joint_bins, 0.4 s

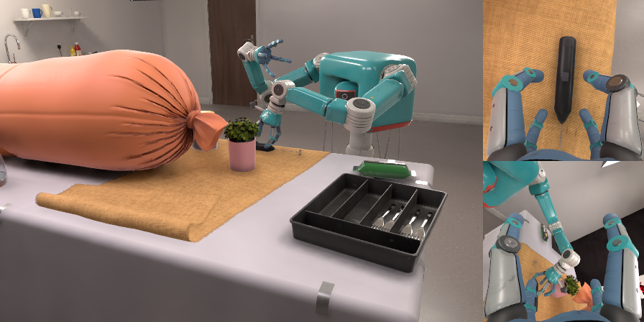R joints 54 32 -6 104 124 -77 42, 390 -85 323, -28 96 -7, 92 29 25, 126, tips 0 -73 123, 72 0 123, 0 72 123, -72 0 123. L joints 65 42 -48 94 -111 83 -32, 552 141 47, 29 -25 -92, -3 -97 25, 74, tips 0 43 123, 43 0 123, 0 -44 123, -44 0 123. Torso joints 426. Camera 1124 1551 516, -30 -89 -34, -94 33 -3

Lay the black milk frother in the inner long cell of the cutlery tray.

128 128 128 128 128 128 128 255 128 128 128 128 128 128 128 128 128 128 128 128 148 115 111 112 124 154 130 149 128 128 128 128 128 128 128 128 128 128 128 128 128
